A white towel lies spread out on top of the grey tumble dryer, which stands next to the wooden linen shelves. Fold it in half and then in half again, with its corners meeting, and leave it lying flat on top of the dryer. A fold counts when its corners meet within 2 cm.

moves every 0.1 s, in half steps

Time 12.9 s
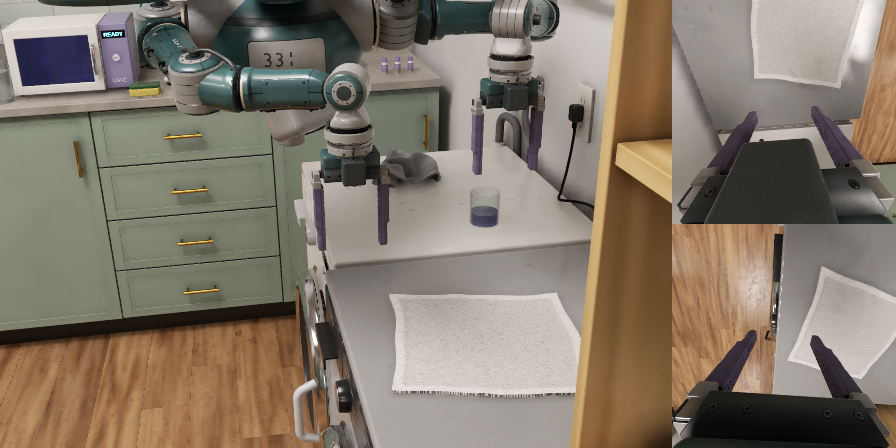C524 R503628515500600500599500514080e449568531 L565612547500600500401500486080e584560598

R500500500500500500460 L500500500500500500460
R503504505502506499460 L503506498498502501460
R508508514505514497460 L510514497496506500460
R514514524510522494460 L517522494491508501500
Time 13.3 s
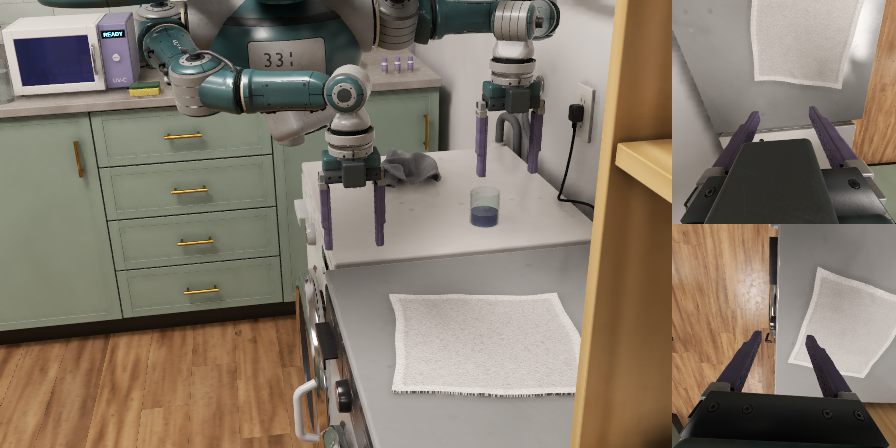C524 R504629516501600502600498508060e449568531 L566613546500600498401499488068e584559599

R518520529512528493465 L522528494488510500460
R520524533514532492500 L525532492487512501466
R522524533514534492500 L527536491487514501500
R522524533515536491500 L525538492487514501500
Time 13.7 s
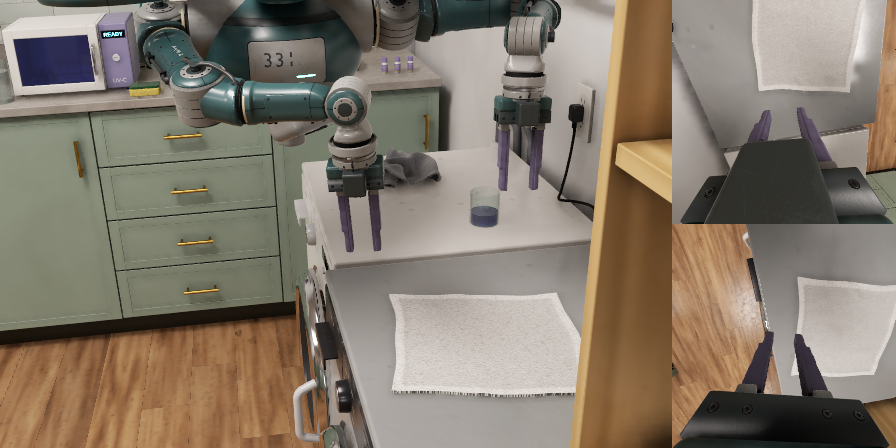C524 R508633523508599510599493486030e449572532 L571620544498599490400498497033e584557604

R521524534515536491500 L525538492485514502500
R520526533514536489500 L524538493485514502500
R519526531514536489500 L523538491487514501500
R519526531515536491500 L523540491487514501500
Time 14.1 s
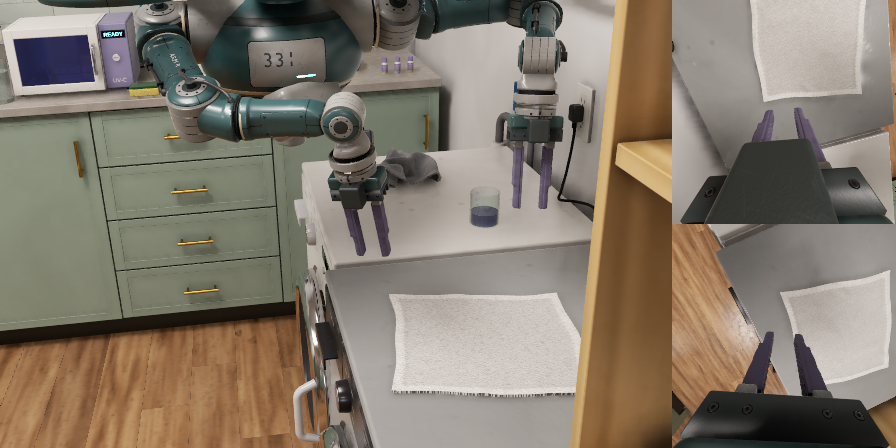C524 R511638529518597517592489462030e447578532 L575628543495598481400497507030e584554608

R518526529515536491500 L523540491487514501500
R519526528514534492500 L522538494485514502500
R516526527514536492500 L519540493487514501500
R515526526515536491500 L519540493487512501500
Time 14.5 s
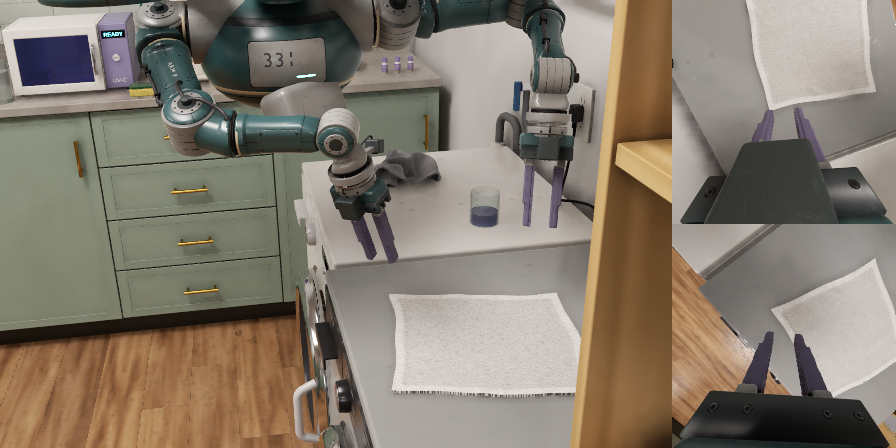C524 R515643534527594520581489443030e444584534 L579634542492596473401496515030e584554608

R514526524514536489500 L516540492487512501500
R514526524514534489500 L517538494485514502500
R513526522514534492500 L517538494485514502500
R512526521514536492500 L517540494487514501500
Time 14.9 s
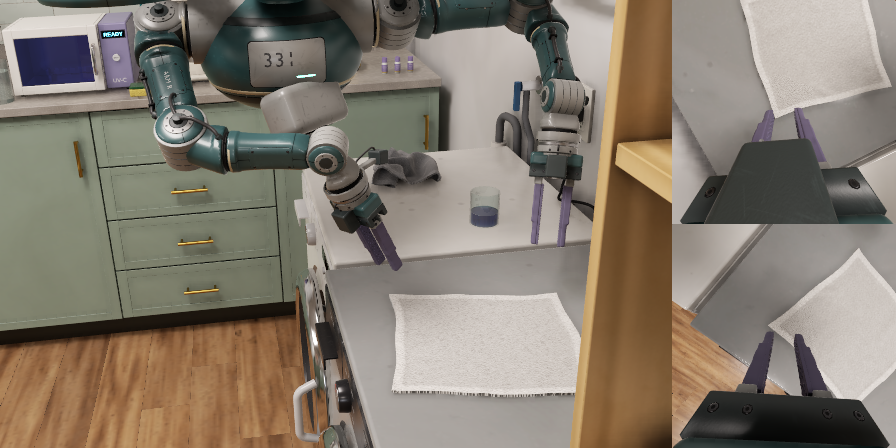C524 R517648538538590521564491424030e440590536 L582642540488593465403496525030e584556607

R513526518515536491500 L513540494487514501500
R510526517515536491500 L512540497487514501500
R509526515515534491500 L512538497487514501500
R508524514513534490500 L512534497487514501500
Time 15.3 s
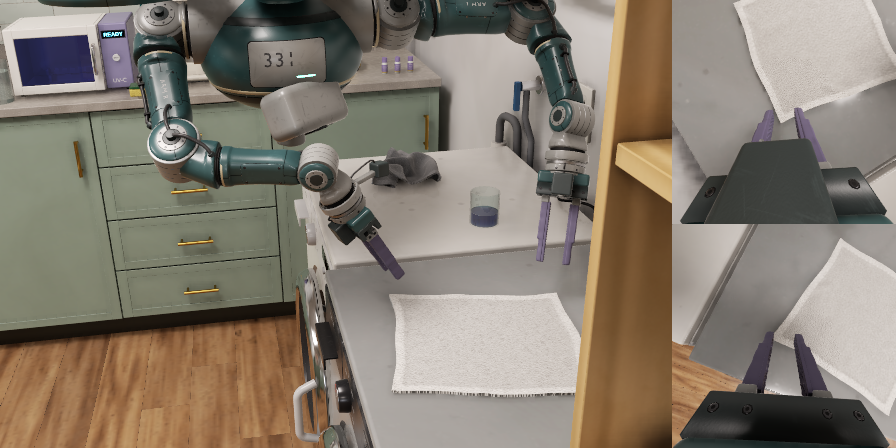C524 R520654542550585519541497409030e436596540 L585651539482589458406498535030e584560605

R507522512511530491500 L510532497488512500500
R506522510509522495500 L508534498490508499500
R506526510 L508538498
R506522506 L508532498
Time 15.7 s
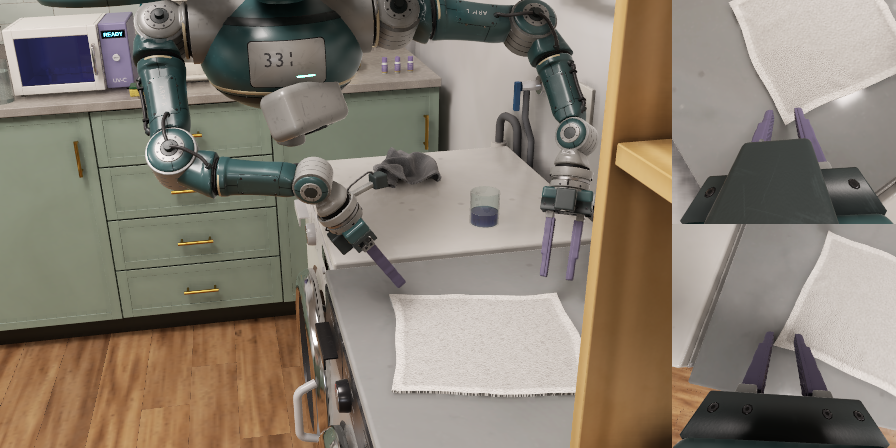C524 R521658544555582517529500404030e434601543 L587658539480586454408500539030e584565602

hold
R501502502 L500504500
L500500500
hold
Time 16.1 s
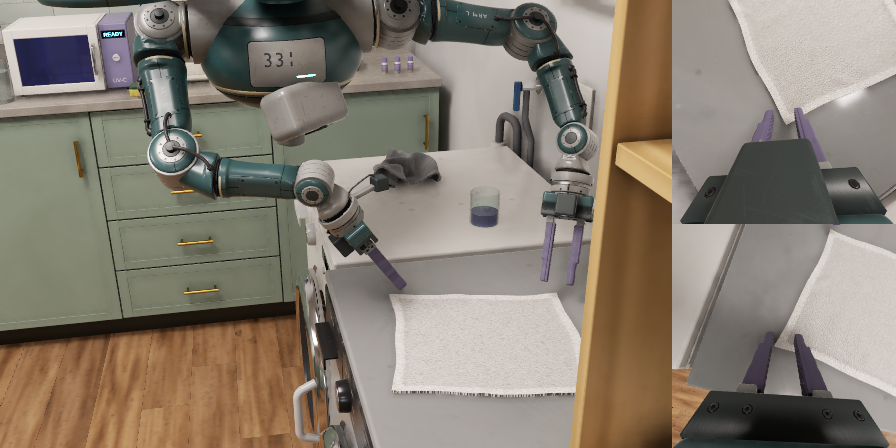C524 R521659545555582517529500404030e435601544 L587659539480587454408500539030e584567601

R500502500 L499502498
R504514500 L499514494
R510526501500502500500 L499524491500502500500
R510530501 L499530491
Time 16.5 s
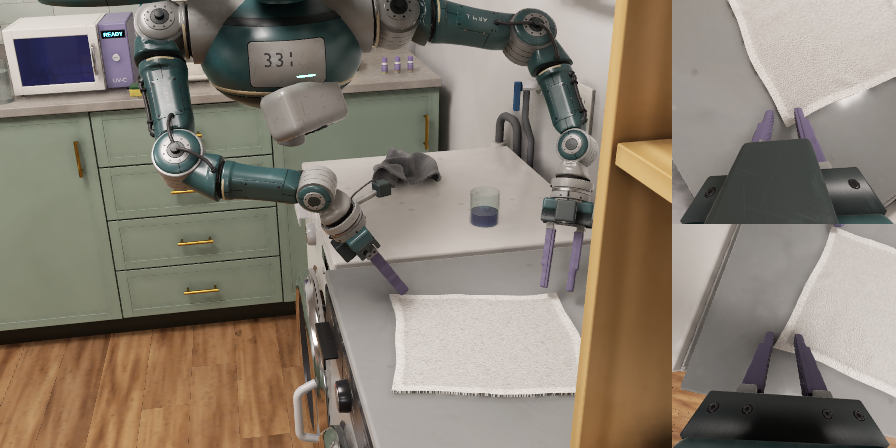C524 R523662545555582516529500404030e436602545 L587662537480587454408500540030e583569600

R507528500 L499528491
R504520500 L499522494
R503516501 L501516497
hold
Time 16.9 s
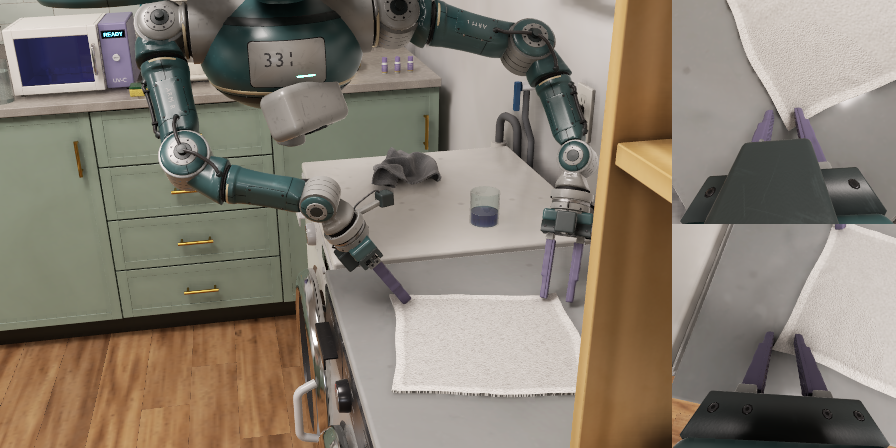C524 R523666545555582516528500404030e438603547 L587666536480586454408500540030e583573597

hold
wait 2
R500504500 L500504500
R500506500500500500490 L498506501500500500470
R501504495500500500490 L492506502
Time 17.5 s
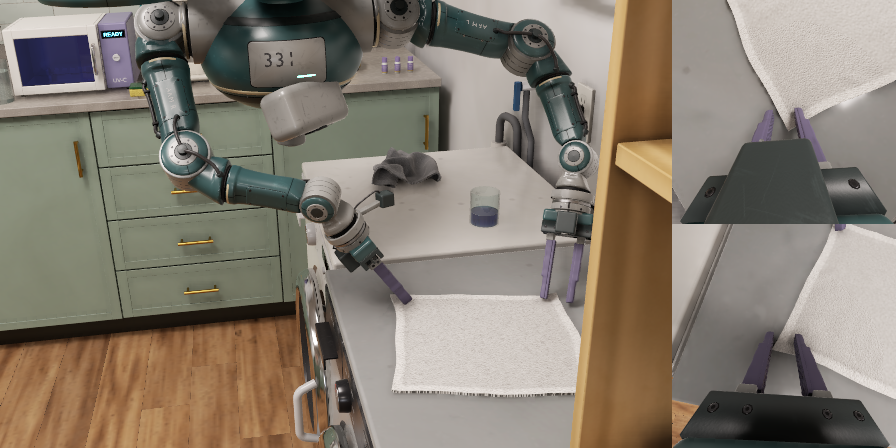C524 R524666545555582516528499404030e438603547 L587666536480586454408500540030e582573597

R501504490500500500490 L487504506
R501506483 L482504509
R502506485501500502490 L482504509
R502506487501500502490
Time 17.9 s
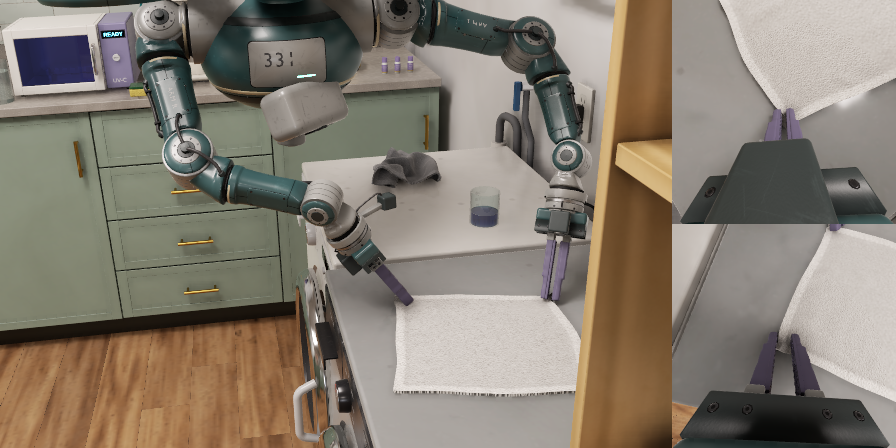C524 R525666542556581516528500404019e440602546 L584666537480586454408500540006e583572598

R499506494501500502490 L493506504
R496506500501500502492
R495506503499500503495
hold
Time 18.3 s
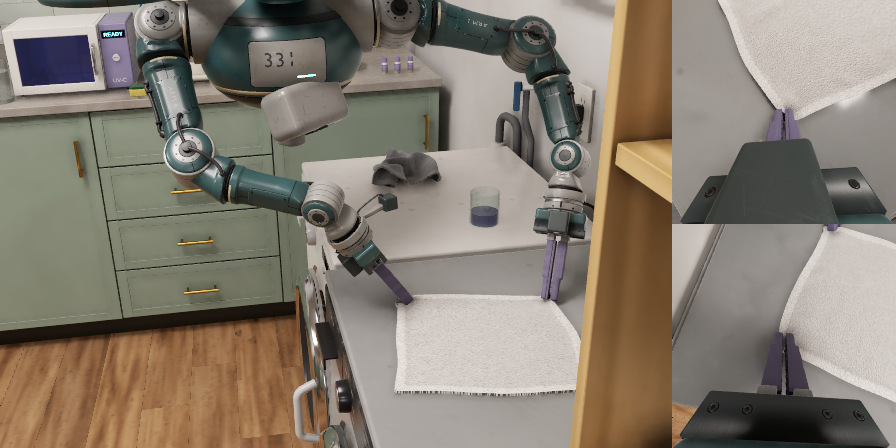C524 R525666541556582516528499404004e440602546 L584666537480586453408500540003e583572599

hold
R495500503501500502500 L497500502
R494478501 L497478502
R497450499501500502490 L497450499
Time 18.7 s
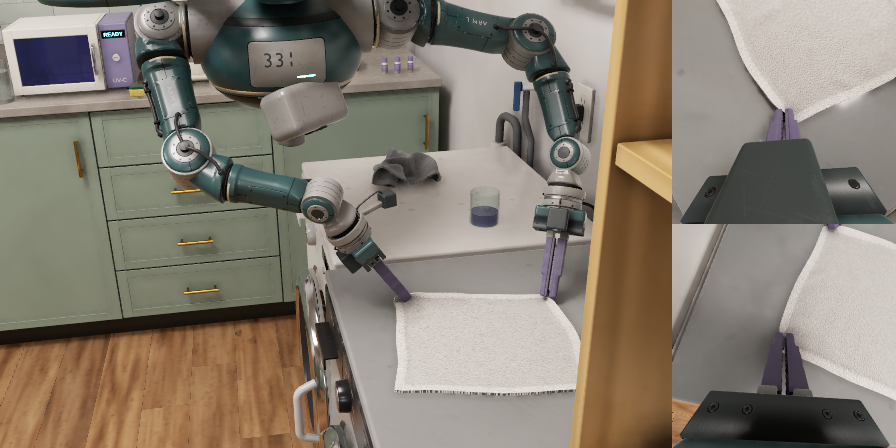C524 R524663541555582516528500404003e440602546 L583664538480586454408500540003e583571599

R501418497 L500418496498502501500
R502398496500502500500 L501398495
R500388500 L499388498497502502500
R499386503 L499386498
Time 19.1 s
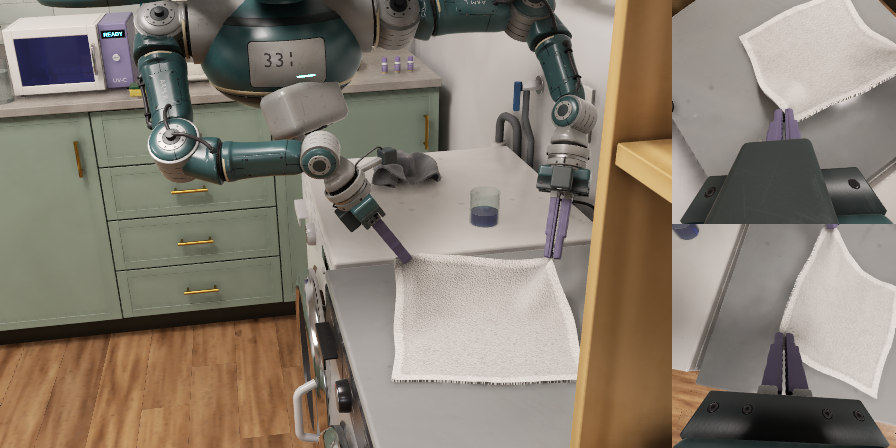C524 R525646541555582515527499404003e437596540 L584647537479586453409500541003e584559606

R500386504503502501500 L497386499497502502500
R500386504 L499384498497502502500
R500386504 L498384501
R500386504 L498386501498502504500
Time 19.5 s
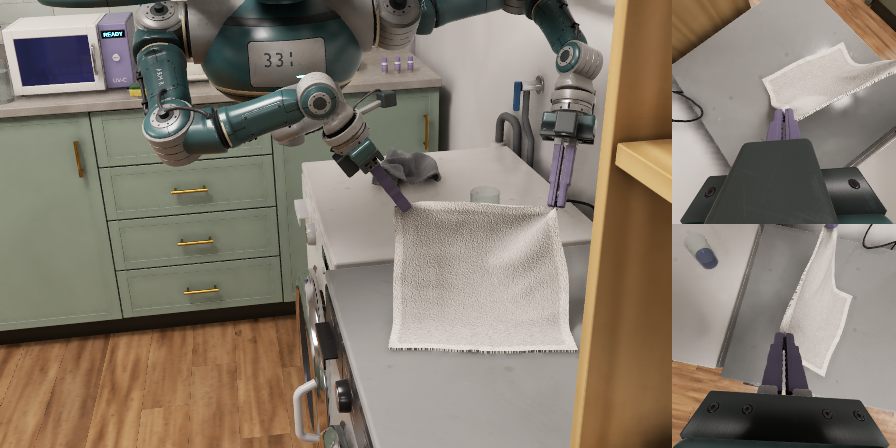C524 R524621542555582515526500404003e437587534 L584621537479585452409501541003e582549614

R500386504 L497386499498502504500e486478532
R501388502500502500500 L497386495495502503500e491494524
R498402485 L497400479495504503500
R494422464501504502500 L495422461
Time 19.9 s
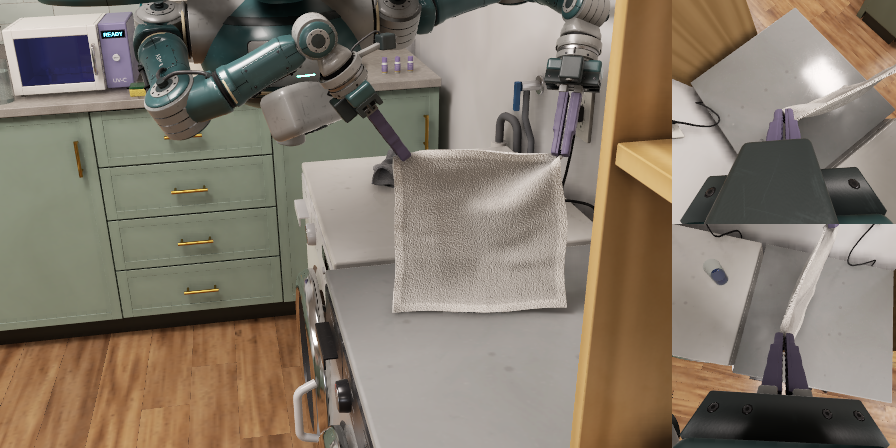C524 R524602541555582515526500403003e441576530 L583602536477583450410500543003e580546618

R493472434 L492474432
R493522415 L492522414502500499500
R492562409 L491562407503500498500
R493580418499500498500 L493580418505500497500
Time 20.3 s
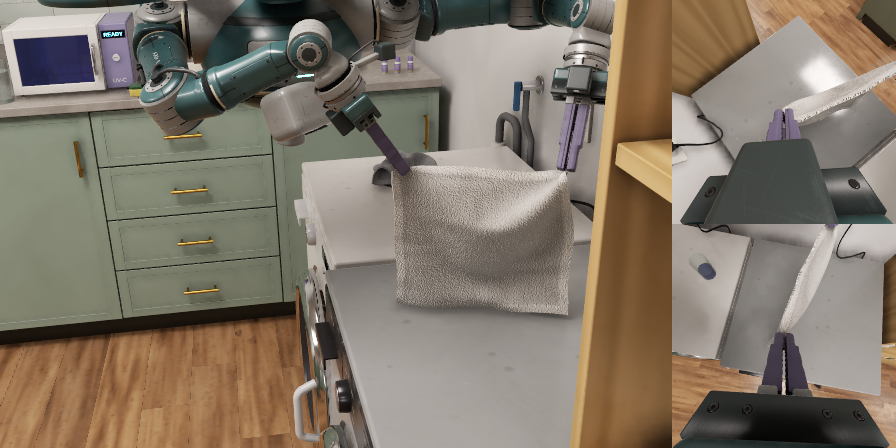C524 R523605525555582515525502403003e440574529 L581605519476584452410499544003e584555605

R493592427 L493592427504500495500
R494598431 L495598433504500495500
R494598436 L495598438502498496500
R495598442 L495600442502498496500
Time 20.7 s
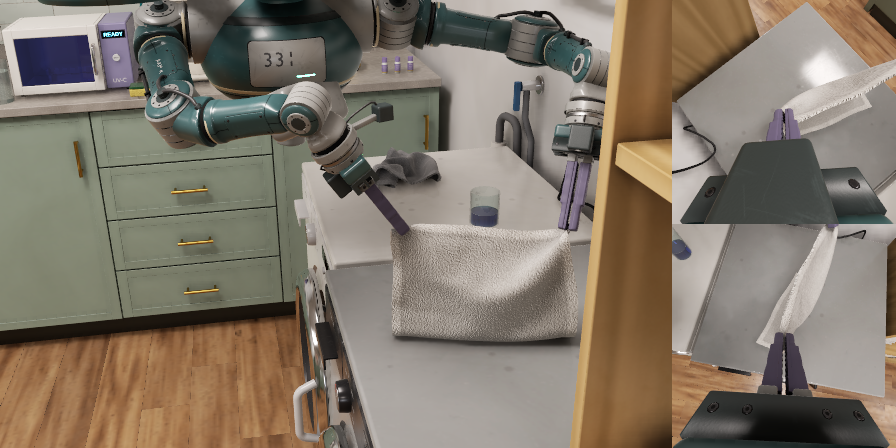C524 R521623512555582516525501403003e440579531 L580623506477586454410499543003e583568590

R498598462 L497600460502500496500
R499596487 L500598484502500496500
R502586522 L504588523
R505572546 L506574548
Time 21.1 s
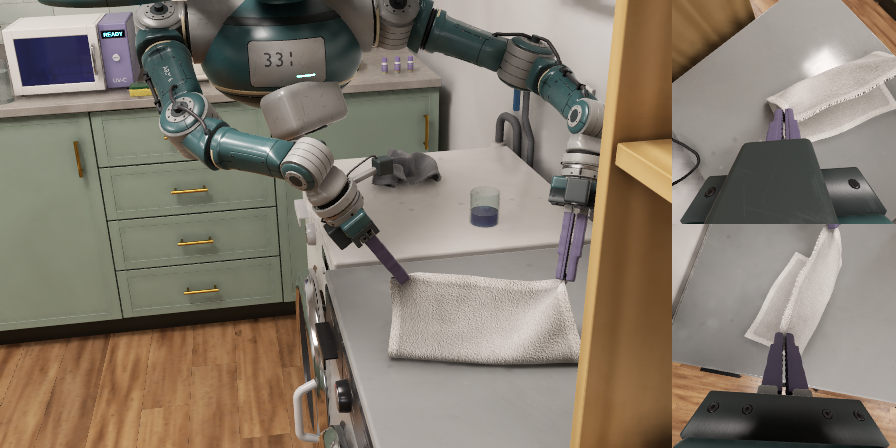C524 R521641511555582515525501403003e444585535 L580641505478587455410500543003e579577584

R505556551 L506556552
R505540539 L505540539
R501522521 L503522521
hold
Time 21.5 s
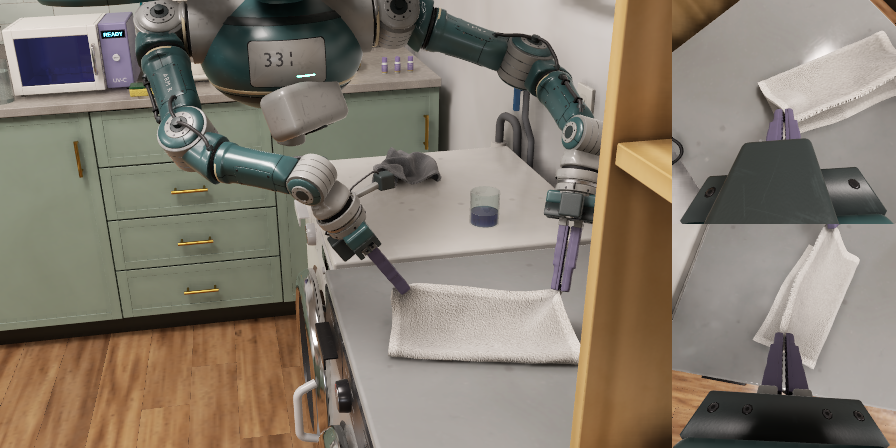C524 R522648518555582515525501403003e442591537 L581648512479587455410500543003e580578590

hold
hold
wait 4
R504520514500502500500e500518512 L502520508500502500500
R506542529500506500500e499530522 L504542519500504500500
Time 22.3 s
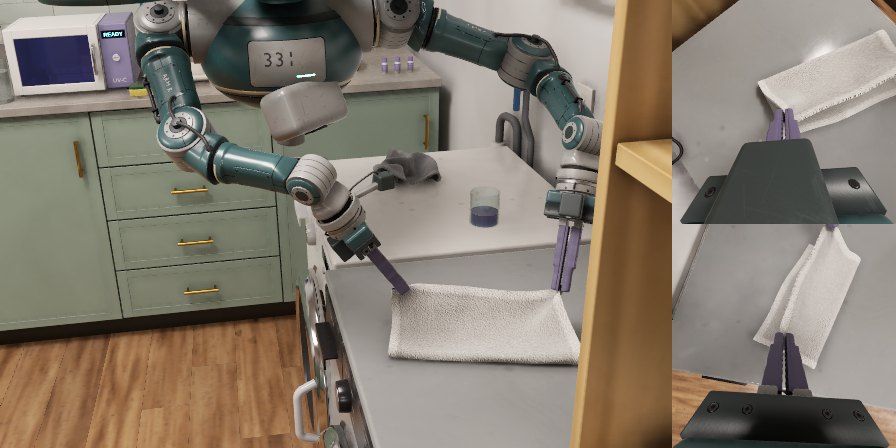C524 R522649518555582514525500403003e442592538 L581649512478587455410500544003e580578590

R509560541500508500500 L505562527500506500500
R507564538500508500500 L504564526500508500500
R506558529500506500500 L504558519
R503548521500504500527 L504546514500506500527
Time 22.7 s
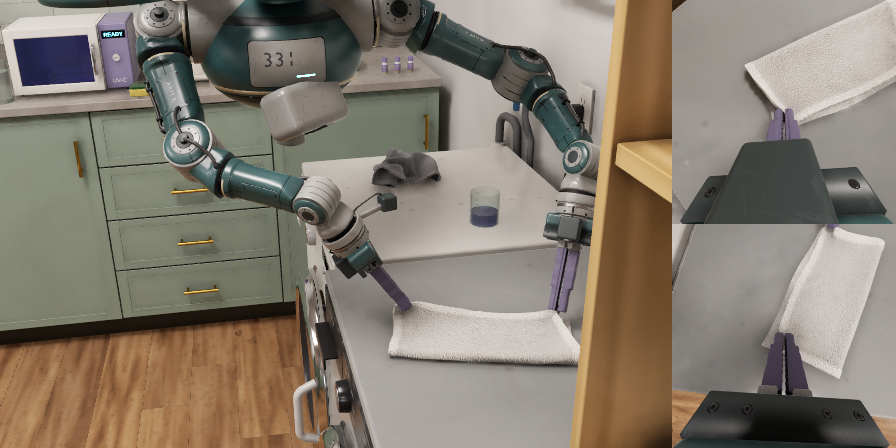C524 R523661526556582512520501402003e442598543 L582661517476587456412500548003e578583589

R502526511 L504528507
R500512507500502500500 L504510500
R498500508 L509500495
R497498514 L512498493
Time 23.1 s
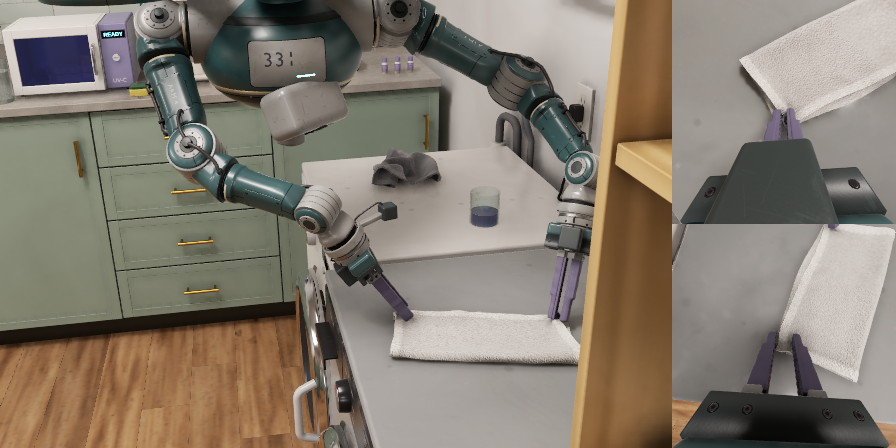C524 R524664528556582511519501402028e442600545 L583664518475587457413500549012e576586588

R495492515 L514494492
R494486513 L512486493
R481474507 L507472496
R464464498500500500540 L503462498502498499519
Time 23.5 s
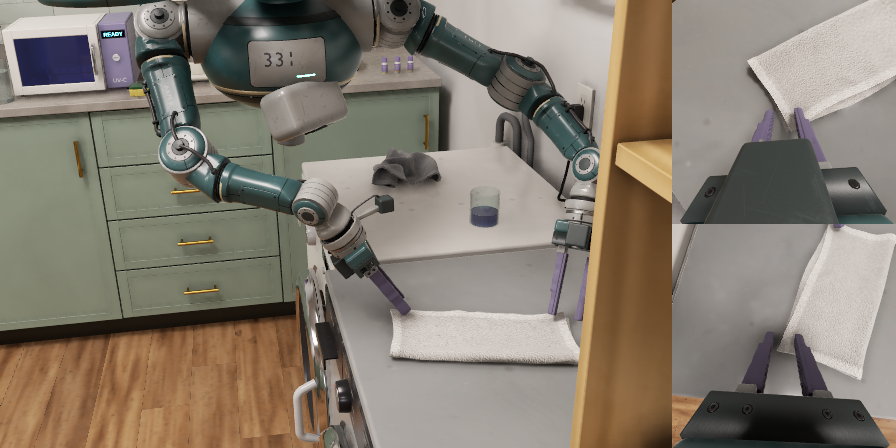C524 R522662530556582511519501402030e438601544 L585662516475587457413500549030e576585586

R438454490500498500540 L500458496503494501500
R417450487498494501540 L496460493504490502500
R399452484493486504540 L495466491505488504500
R392456483490478506536 L494474490505488504500
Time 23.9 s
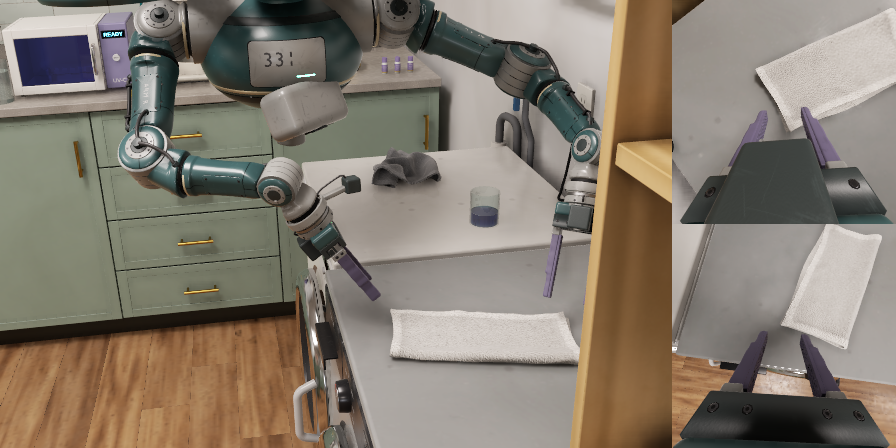C524 R507652528555583511522498403053e422598541 L584654515477588458410498544049e579581589

R389462483488474507500 L496482489503488505500
R386464482488472507500 L494488487503488505500
R386468482487474506500 L494496487505488504500
R384470481487474506500 L494500487504490502500
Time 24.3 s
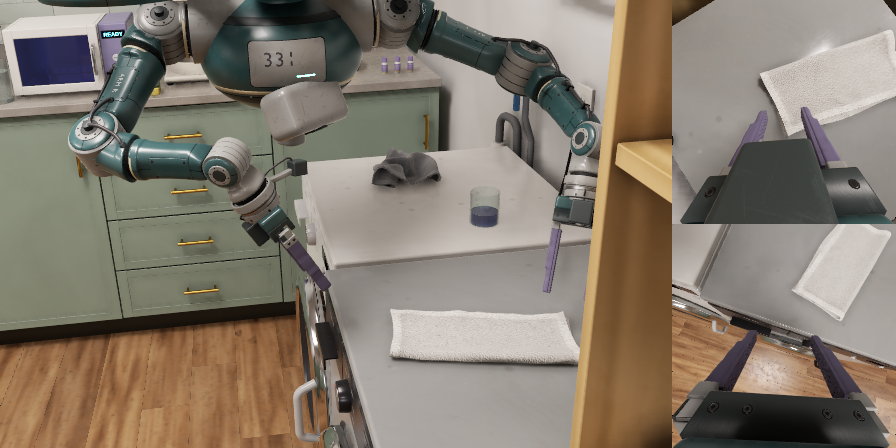C524 R485645525549586512539491408080e405592540 L584651513478588458407494536049e579580587

R384474481488476507500 L494502487504490502500
R384474481490476506500 L496504489504490502500
R384478481490474506500 L494508487505490504500
R384480481488474507500 L494512487505490504500
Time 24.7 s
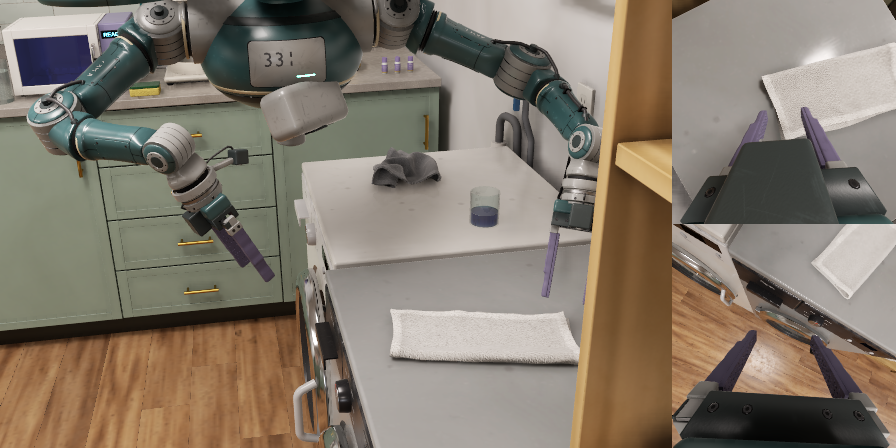C524 R462640522544589513553486417080e390584544 L583652511479589459405491530049e578581585

R381482481486474508500 L493516488505488504500
R383482480485472507500 L493518488504488502500
R389486483485472507500 L494522490504486502500
R402490484486472508500 L497522490504488502500
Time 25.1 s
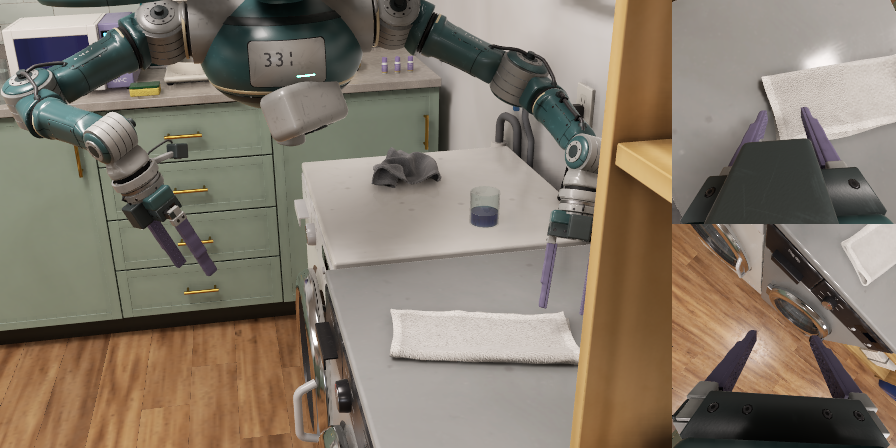C524 R440637518537592511568481429080e379576551 L581655508480590460403488522049e576583581

R426494489490476506500 L499520494504490502500
R448498491491482505500 L500516496502492503500
R474500495495490503500
hold
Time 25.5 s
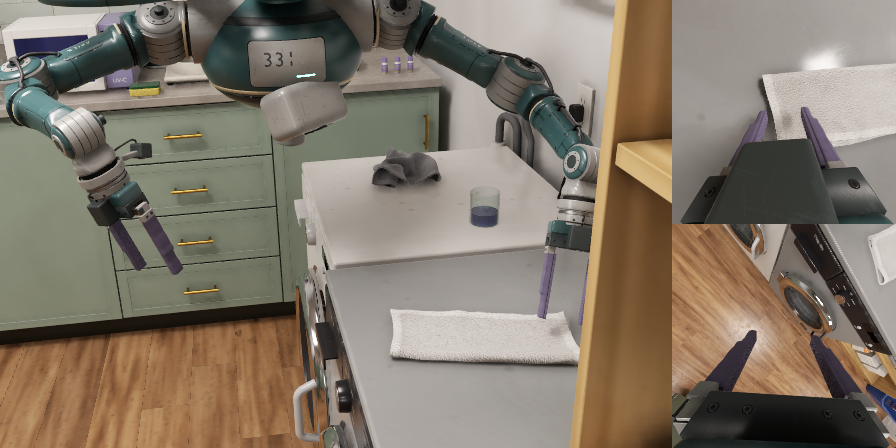C524 R428636517533594510577479440080e376573555 L581659507480590461402486516049e574585579

R500500500
hold
hold
L501514497500496500500
L500528496500492500500
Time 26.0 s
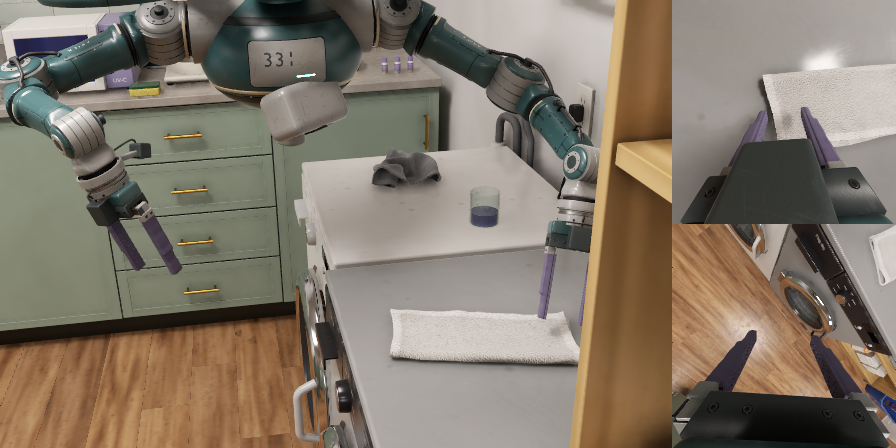C524 R428636517533594510577479440080e376573555 L581659507481590460402486515049e574585579

L500534496500492500500
L501530497502494499500
L502522499
L499518498500498500500
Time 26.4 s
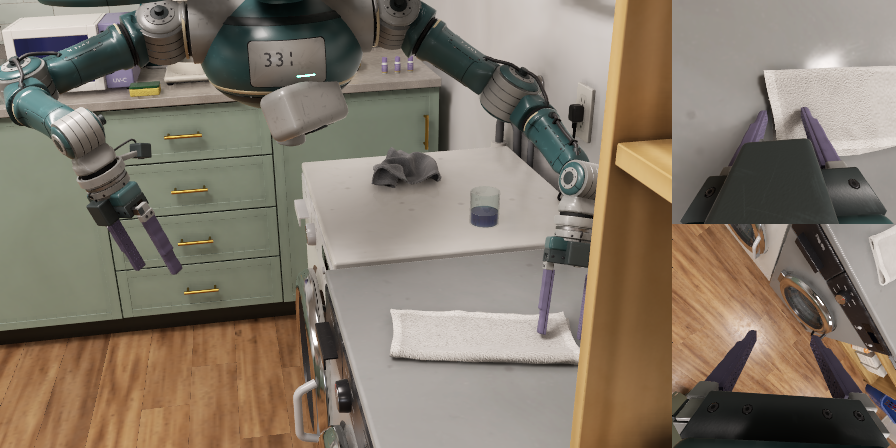C524 R428636517533594510577480440080e376573555 L581665506483590460402486511049e571588577

hold
hold
hold
hold
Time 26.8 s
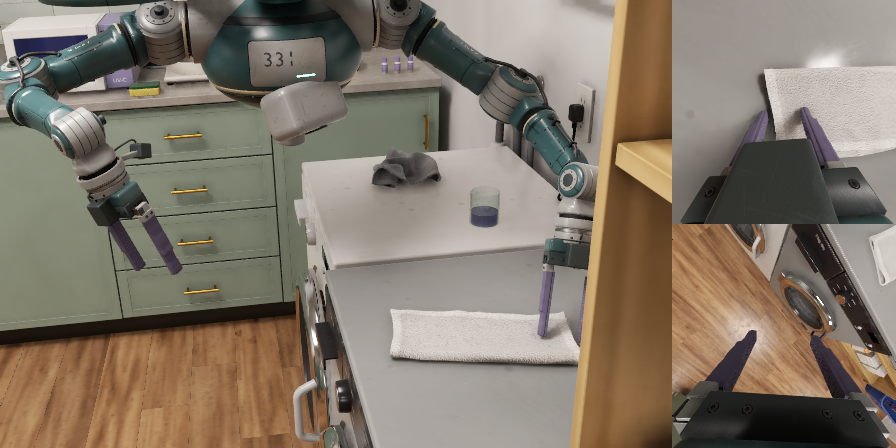C524 R428636517533594510577480440080e376573555 L581666506483590460402486510048e571588577

L500504500
L494502501500500500460
L485502502500500500460
L474502504500500500460
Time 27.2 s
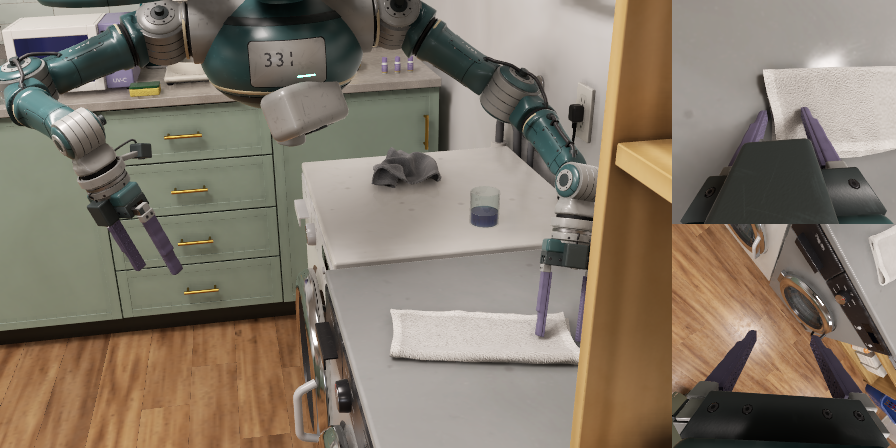C524 R428636517533594510577479440080e376573555 L580666506484590460401487510049e571588577

L467502503
L472502503
L482502501501502502490
L494502501501502502490
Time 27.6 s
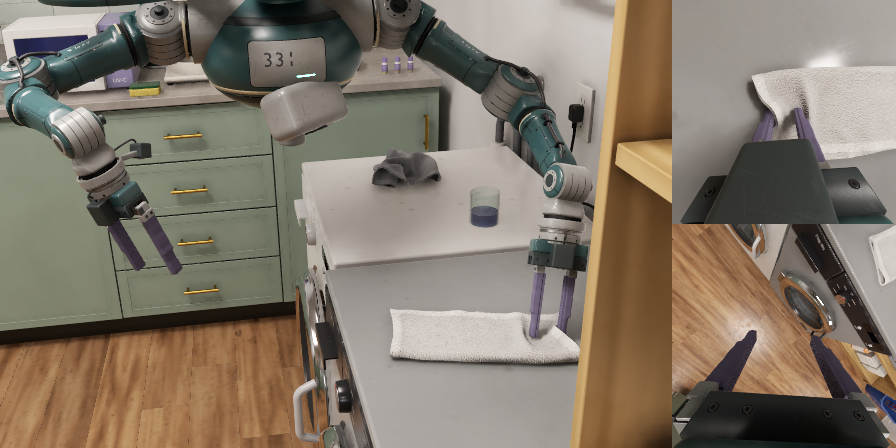C524 R428636517533594510577479440080e376573555 L575666507483590460401486510029e572588580

L497502499501500502490
L497502499500500500490
L498502501500500500490
L501502502500500500490
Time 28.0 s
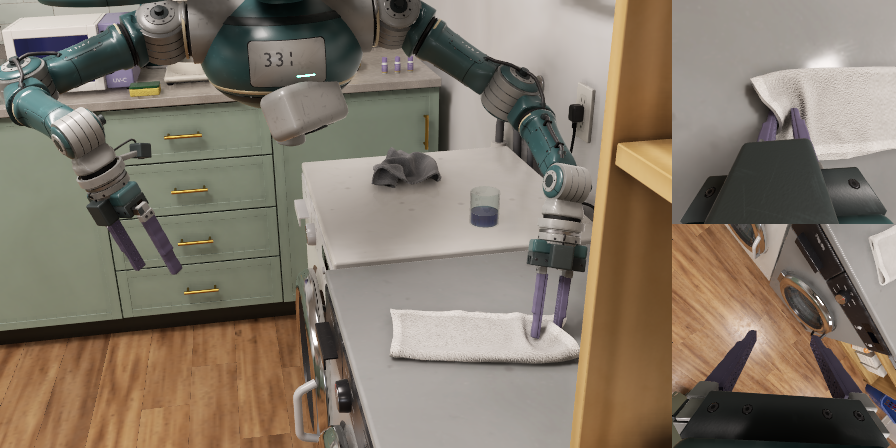C524 R428636517533594510577479440080e376573555 L575666507483590460402486510015e572588579

L501502502500500500490
L501504502500500500494
L501504502500500500495
hold
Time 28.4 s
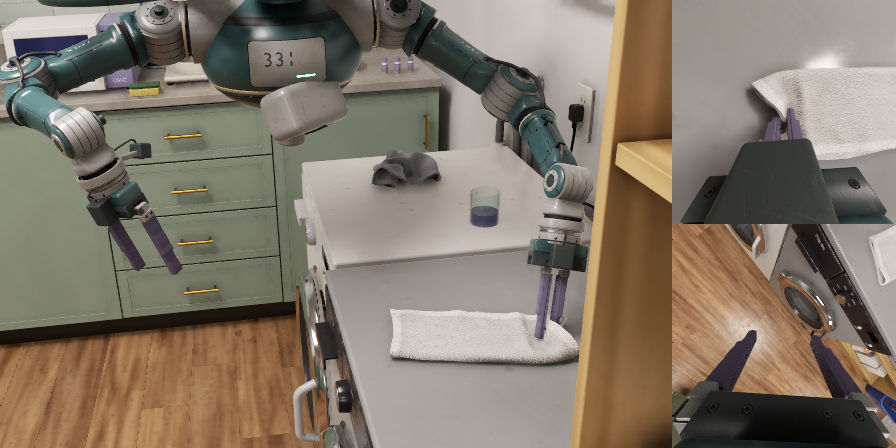C524 R428636517533594510577479440080e376573555 L575666507482590460402485510008e572588579

hold
L497482502500500488500
L488458503498500478500
L474436504497500467500
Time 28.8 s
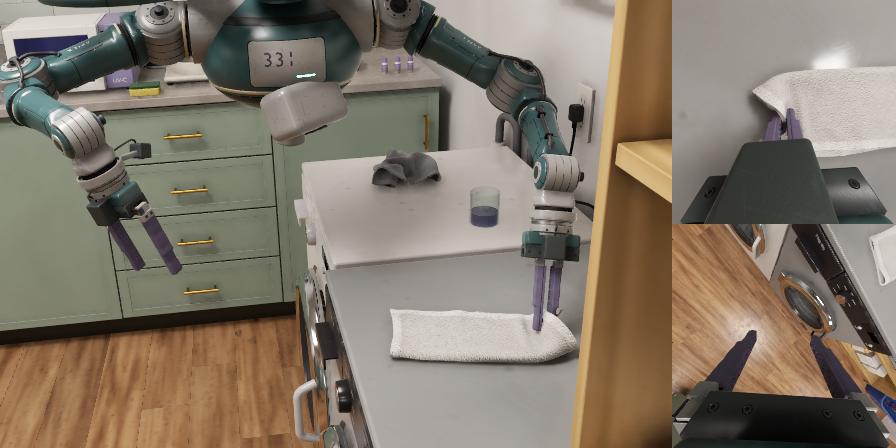C524 R428636517533594510577480440080e376573555 L574661507491591459401495511007e575586582

L464430503496500463500
L454434505497500460500
L448440506496500458500
L442450505496500458500
